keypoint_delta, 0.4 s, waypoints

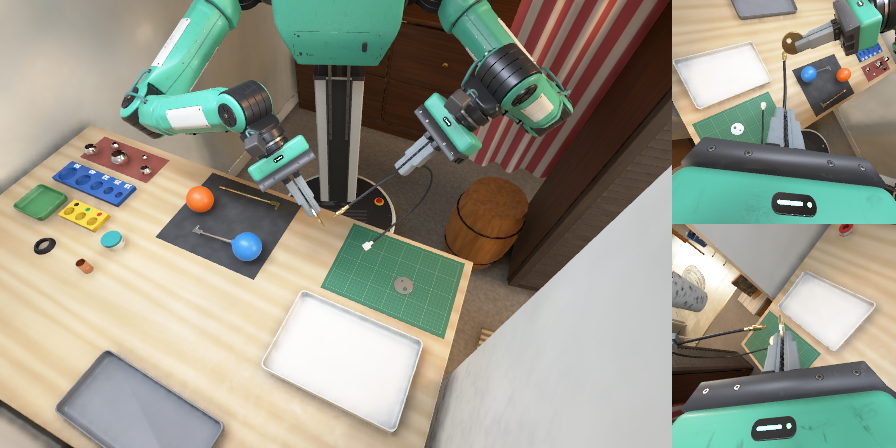R -44 523 410, 53 67 -52, -84 32 -44, 3. L 124 469 462, -64 75 -16, -46 -21 86, 3. Base. Camera 842, 0 81 58, 100 0 0

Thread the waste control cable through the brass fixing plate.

R500500499498501499506499503 L498500499502501498498499506
